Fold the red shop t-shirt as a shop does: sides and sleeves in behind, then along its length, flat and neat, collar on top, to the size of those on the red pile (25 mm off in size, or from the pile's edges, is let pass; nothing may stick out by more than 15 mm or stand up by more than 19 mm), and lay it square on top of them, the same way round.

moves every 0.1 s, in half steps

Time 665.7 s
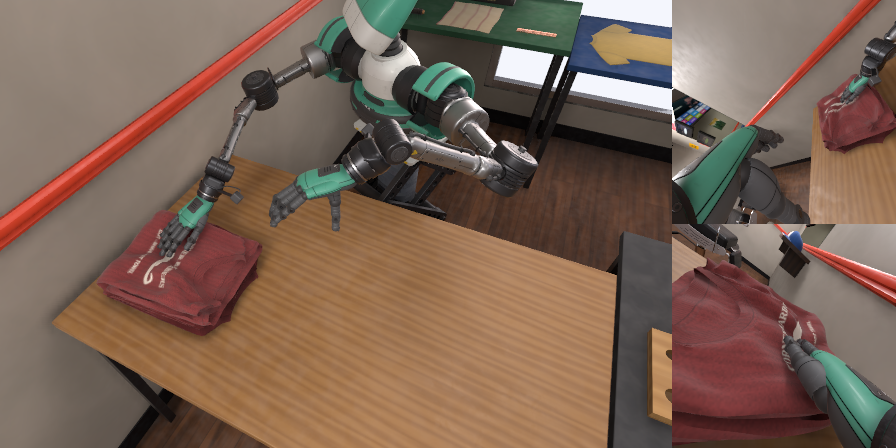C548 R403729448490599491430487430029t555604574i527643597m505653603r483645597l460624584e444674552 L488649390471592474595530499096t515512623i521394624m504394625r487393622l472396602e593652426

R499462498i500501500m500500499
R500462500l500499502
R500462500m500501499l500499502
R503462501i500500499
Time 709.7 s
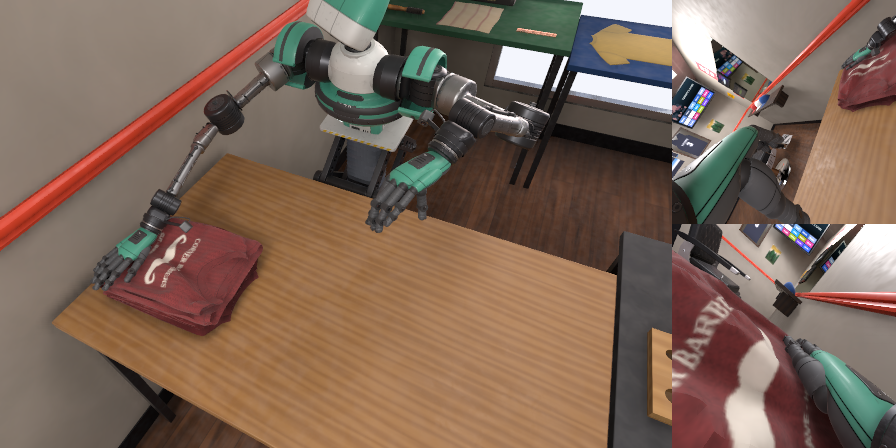C548 R363734420477590463451457424030t556604575i527643597m504653602r482645597l460623585e418682533 L532649390484592464588530537096t515512623i521394624m504394625r487393622l472396602e614652465

R501512502
R501512502
R498512501
R498512501
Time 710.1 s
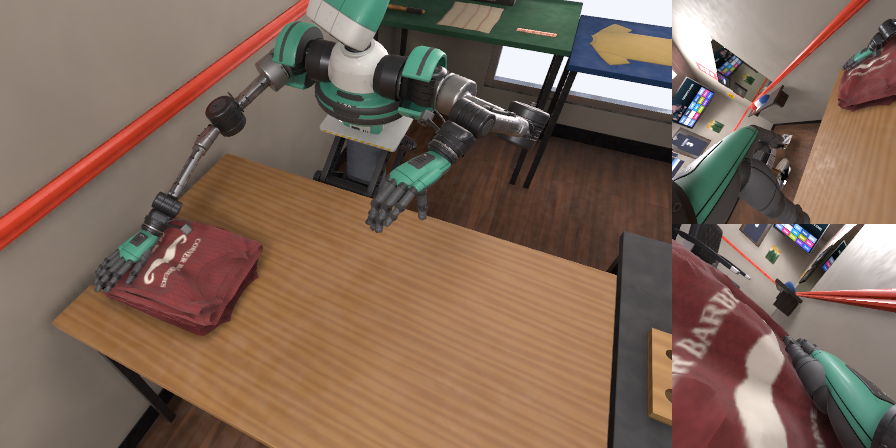C548 R363737421477590463451457425030t556604575i527643597m504653602r482645597l460623585e419683532 L532649390484592464588530537096t515512623i521394624m504394625r487393622l472396602e614652465

R501512502t499501500
R501512502
R500512500
R498514501
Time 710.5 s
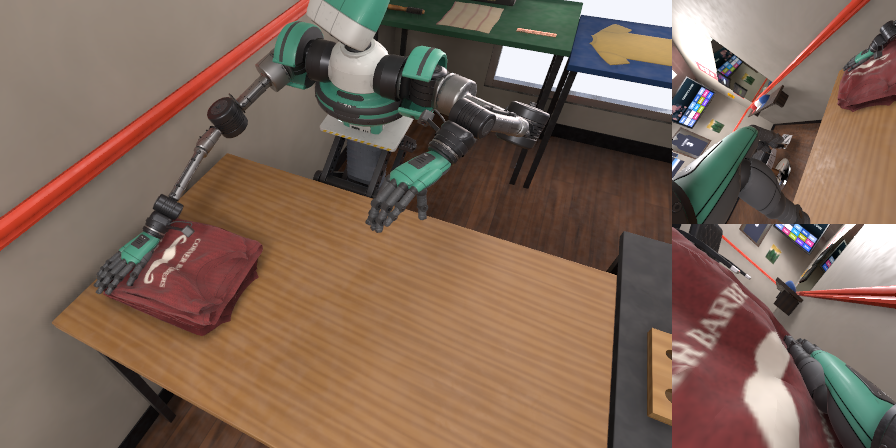C548 R363739421477590463451457425029t555604574i527644596m504653602r482645597l460623585e420684531 L532649391484592464588530537096t515512623i521394624m504394625r487393622l472396602e614652465

R499514503t500500501
R501514502
Rt501499501
Ri500500501
